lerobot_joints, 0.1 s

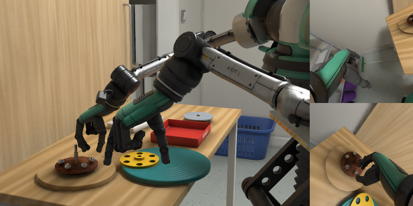R joints 66 46 -80 100 33 -78 84, 544 -197 882, -2 -1 -100, 91 -42 -1, 26, tips 15 26 125, 24 67 125, 6 67 126, -10 40 66, -22 39 59. L joints 43 67 -44 136 45 -82 59, 422 200 1002, 0 0 -100, -100 0 0, 64, tips 15 7 124, 15 -100 125, 6 -44 74, -10 -40 66, -21 -39 60. Torso joints 306. Base. Camera 423 933 1292, -5 -97 -25, -100 5 -1
{"right_j1.pos": 65.6, "right_j2.pos": 45.7, "right_j3.pos": -79.7, "right_j4.pos": 99.5, "right_j5.pos": 32.7, "right_j6.pos": -78.0, "right_j7.pos": 83.8, "right_grip.pos": 27, "right_thumb_x.pos": 14.8, "right_thumb_y.pos": 26.4, "right_thumb_z.pos": 124.6, "right_index_x.pos": 23.9, "right_index_y.pos": 67.3, "right_index_z.pos": 125.5, "right_middle_x.pos": 6.0, "right_middle_y.pos": 67.1, "right_middle_z.pos": 125.8, "right_ring_x.pos": -10.0, "right_ring_y.pos": 40.0, "right_ring_z.pos": 66.0, "right_little_x.pos": -21.6, "right_little_y.pos": 39.5, "right_little_z.pos": 59.1, "left_j1.pos": 43.3, "left_j2.pos": 66.6, "left_j3.pos": -43.5, "left_j4.pos": 135.9, "left_j5.pos": 44.5, "left_j6.pos": -82.3, "left_j7.pos": 59.1, "left_grip.pos": 66, "left_thumb_x.pos": 15.2, "left_thumb_y.pos": 6.6, "left_thumb_z.pos": 124.3, "left_index_x.pos": 15.0, "left_index_y.pos": -100.5, "left_index_z.pos": 125.0, "left_middle_x.pos": 6.4, "left_middle_y.pos": -43.8, "left_middle_z.pos": 73.9, "left_ring_x.pos": -9.8, "left_ring_y.pos": -40.5, "left_ring_z.pos": 66.1, "left_little_x.pos": -20.9, "left_little_y.pos": -39.0, "left_little_z.pos": 59.9, "t1.pos": 306.3, "forward.pos": 0.0, "left.pos": 0.0, "turn_left.pos": 0.0}

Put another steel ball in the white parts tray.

{"right_j1.pos": 65.1, "right_j2.pos": 45.6, "right_j3.pos": -79.9, "right_j4.pos": 99.2, "right_j5.pos": 32.2, "right_j6.pos": -77.2, "right_j7.pos": 83.9, "right_grip.pos": 27, "right_thumb_x.pos": 14.9, "right_thumb_y.pos": 26.4, "right_thumb_z.pos": 124.6, "right_index_x.pos": 23.8, "right_index_y.pos": 66.5, "right_index_z.pos": 125.5, "right_middle_x.pos": 6.0, "right_middle_y.pos": 67.1, "right_middle_z.pos": 125.8, "right_ring_x.pos": -10.0, "right_ring_y.pos": 40.0, "right_ring_z.pos": 66.2, "right_little_x.pos": -21.4, "right_little_y.pos": 39.5, "right_little_z.pos": 59.1, "left_j1.pos": 43.2, "left_j2.pos": 66.7, "left_j3.pos": -43.5, "left_j4.pos": 135.9, "left_j5.pos": 44.6, "left_j6.pos": -82.2, "left_j7.pos": 59.1, "left_grip.pos": 66, "left_thumb_x.pos": 15.6, "left_thumb_y.pos": 7.0, "left_thumb_z.pos": 124.3, "left_index_x.pos": 15.3, "left_index_y.pos": -100.7, "left_index_z.pos": 125.1, "left_middle_x.pos": 6.4, "left_middle_y.pos": -43.8, "left_middle_z.pos": 73.1, "left_ring_x.pos": -9.8, "left_ring_y.pos": -40.6, "left_ring_z.pos": 65.6, "left_little_x.pos": -21.0, "left_little_y.pos": -39.1, "left_little_z.pos": 59.5, "t1.pos": 306.4, "forward.pos": -0.1, "left.pos": -0.1, "turn_left.pos": 0.0}
